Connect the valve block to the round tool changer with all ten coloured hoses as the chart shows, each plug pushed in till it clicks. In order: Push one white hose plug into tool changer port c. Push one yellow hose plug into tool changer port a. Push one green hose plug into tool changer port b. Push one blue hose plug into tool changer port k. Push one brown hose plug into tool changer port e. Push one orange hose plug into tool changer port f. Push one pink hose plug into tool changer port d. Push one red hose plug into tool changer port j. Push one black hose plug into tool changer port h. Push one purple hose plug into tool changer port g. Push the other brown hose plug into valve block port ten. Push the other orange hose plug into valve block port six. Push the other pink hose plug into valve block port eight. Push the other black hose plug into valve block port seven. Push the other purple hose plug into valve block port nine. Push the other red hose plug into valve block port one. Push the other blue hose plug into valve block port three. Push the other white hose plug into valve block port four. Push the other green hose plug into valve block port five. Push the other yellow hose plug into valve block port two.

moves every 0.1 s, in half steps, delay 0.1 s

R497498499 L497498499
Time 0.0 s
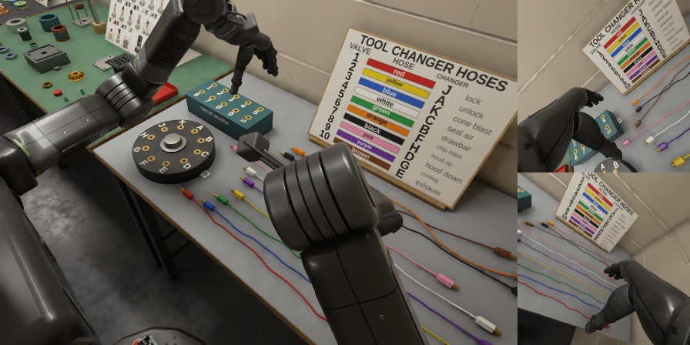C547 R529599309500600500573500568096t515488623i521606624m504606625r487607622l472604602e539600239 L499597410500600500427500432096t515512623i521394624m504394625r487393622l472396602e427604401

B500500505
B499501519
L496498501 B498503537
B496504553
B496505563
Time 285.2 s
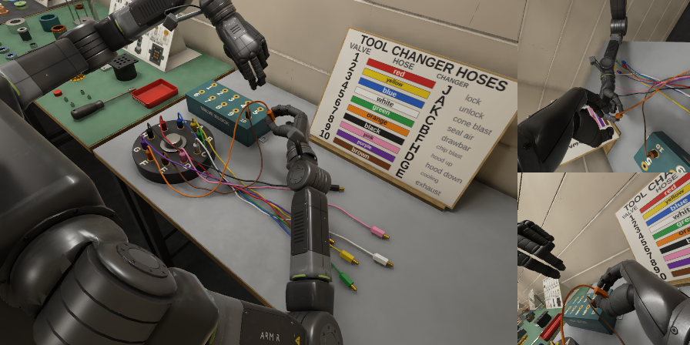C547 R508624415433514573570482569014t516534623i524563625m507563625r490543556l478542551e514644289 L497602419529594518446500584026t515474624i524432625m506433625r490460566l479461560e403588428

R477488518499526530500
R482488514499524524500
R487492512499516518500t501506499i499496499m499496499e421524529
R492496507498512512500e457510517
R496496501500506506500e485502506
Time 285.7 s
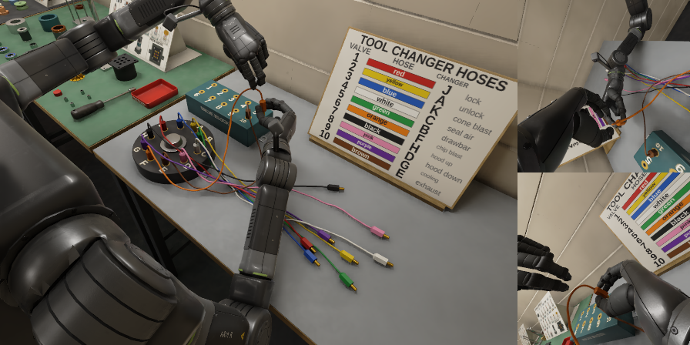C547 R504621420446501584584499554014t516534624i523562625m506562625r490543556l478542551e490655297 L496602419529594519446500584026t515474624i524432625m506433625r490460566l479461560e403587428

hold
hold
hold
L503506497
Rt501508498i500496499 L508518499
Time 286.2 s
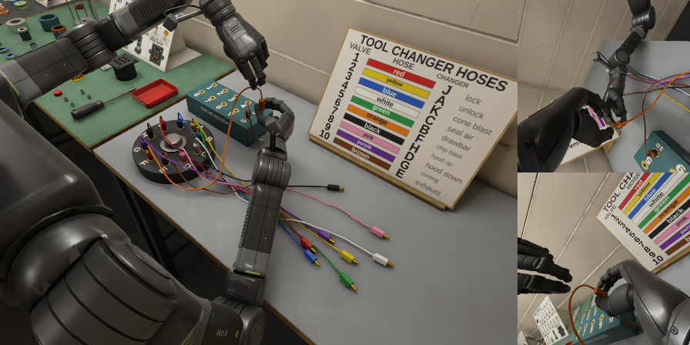C547 R504621419447500585585500553014t516534624i523562625m506562625r490543556l478542551e489655297 L497602419529594519446500584026t515474624i524432625m506433625r490460566l479461560e403588428

L517534500
L522544500
L520544501
L515536500500500500500
L510528503
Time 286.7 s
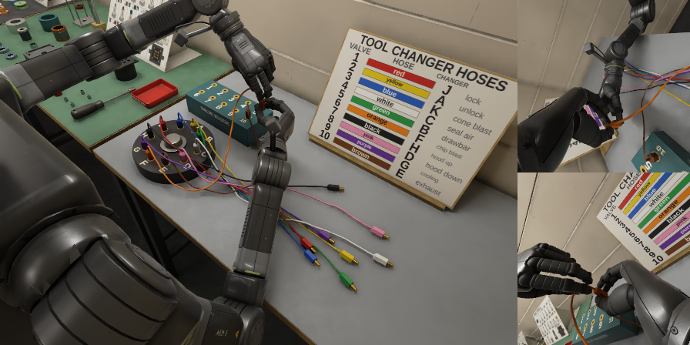C547 R504621420447500585585500553013t516534624i524562625m506562625r490543556l478542551e489655297 L501612419529594518446500584026t515474624i524432625m506433625r490460566l479461560e406592427

L508528503
L508524503
L507520501
hold
hold
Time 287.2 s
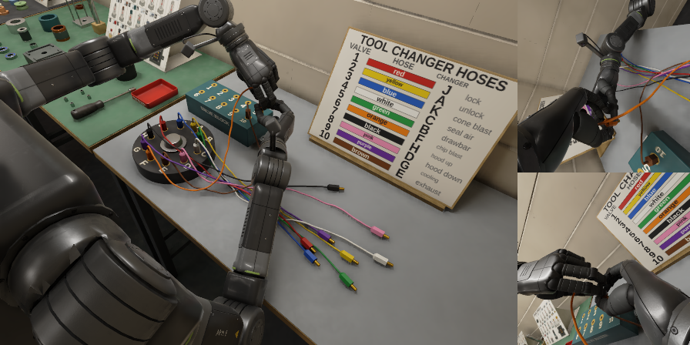C547 R504621419447500585585500553013t516534624i524562625m506562625r490543556l478542551e489655297 L503618420529594518446500584026t515474624i524432625m506433625r490460566l479461560e407595426

hold
Lt500496500i500504500m500505500
hold
Lt500496500i500504500m500505500
Lt500496500i500504500m500505500
Lt500501500i500505500m500505500
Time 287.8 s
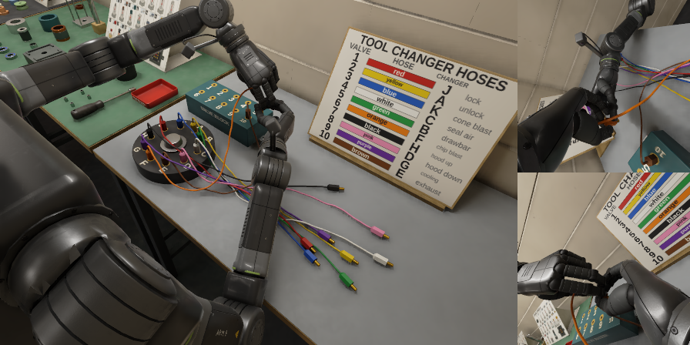C547 R504621419447500585585500553013t516534624i524562625m506562625r490543556l478542551e489655297 L503618420529594518446500584016t515470624i524437625m506439626r490460566l479461560e407595426

Li500505500m500505500
Li500505500m500500499
Li500506500m500499499
Li500507500
Li500508499
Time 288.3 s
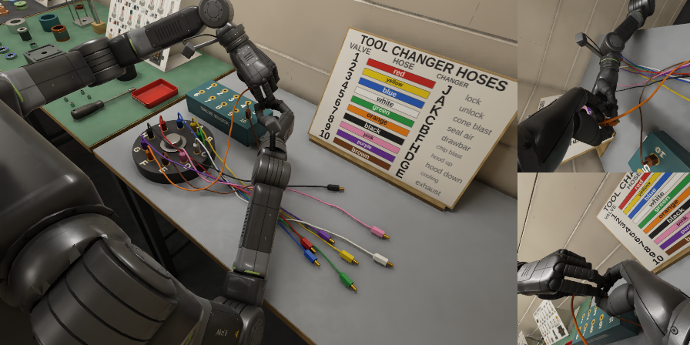C547 R504621420447500585585500553014t516534624i524562625m506562625r490543556l478542551e489655297 L503617420529594518446500584016t515472624i525443627m506440625r490460566l479461560e407595426

Lt500497500i499504499m500501500
Lt500491498i498505497m500503499r500500498l500499498
Lt501485496i497508496m500506498r500500497l501500497
Lt501485495i498509496m500506497l501500497
R499498498 Lt501490497i499508497m500504498r500500497l501500497
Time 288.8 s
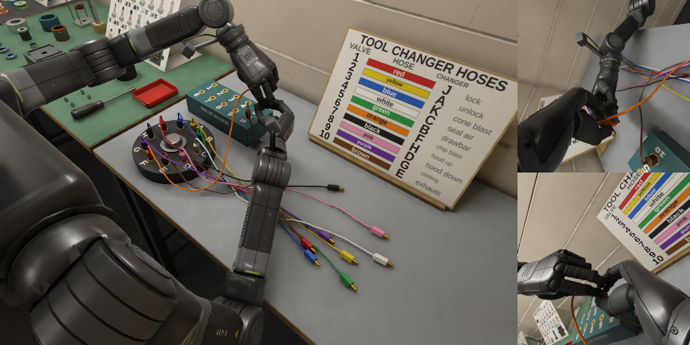C547 R504621420447500585585500553014t516533624i524562625m506562625r490543556l478542551e489655297 L503618420529594518446500584010t515468623i524443626m507442624r490460563l479461557e407595426

Li499509497m499504499r500500497
Lm499504499l500500498
Rt500509498i499495499m501497500 Lr500500497l500500498
hold
Rt500507498i499496499m500498500 Lt502491498i497509497r500499497l500499498
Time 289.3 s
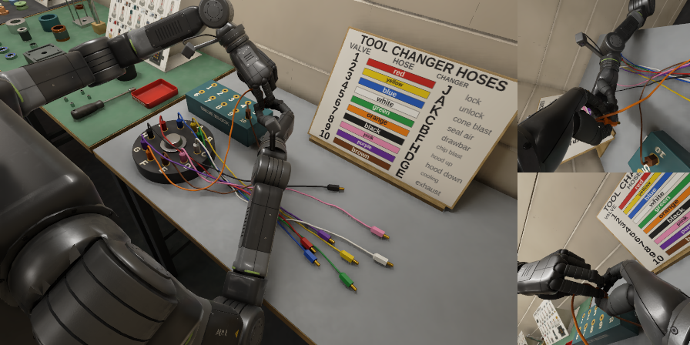C547 R504621420447500585585500553014t515533624i524562625m507562626r490543556l478542551e489655297 L503618420529594518446500584009t514467623i525444626m506443625r490460559l479461554e407595426

Rt500502499i500499499m499499499 Ll500499498
Rt500499500i500501500m499500499 Lt503491498r500499498
Rt500498500i500501500m500501499 Lr500499498l500499498
Rt501498500i500502500m500502500
Rt501498500i500503500m500503500
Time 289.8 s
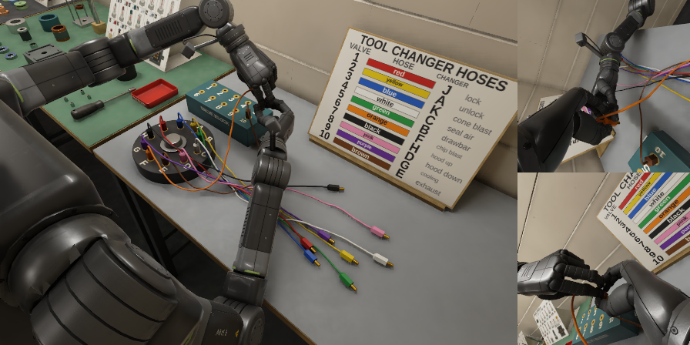C547 R504621420447500585585500553018t515531624i524564625m506564625r490543556l478542551e489655297 L503618420529594518446500584009t515467624i524444626m506443624r490459557l478459551e407595426

Rt500494500i500506500m500505500r500499501l500499501 Li498510496r499498499l500499500
Rr500499502l500500503
Rt499495500i500502500m500503500r500498506l500499503 L499498498
Rr500499504l501498506
Rr500499507
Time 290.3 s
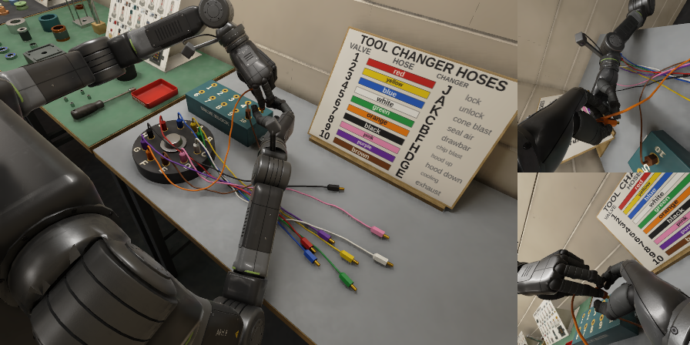C547 R504621420447500585585500553030t515525624i524569625m506569625r490541561l478540556e489655297 L503618420529594518446500584009t515468624i524444626m506444624r489457556l478458551e407595426

Rl500500503
Rr500499503l500500502
Rr500500502
hold
Rl501500501
R501498497 L499496498
R504498490 L499488498
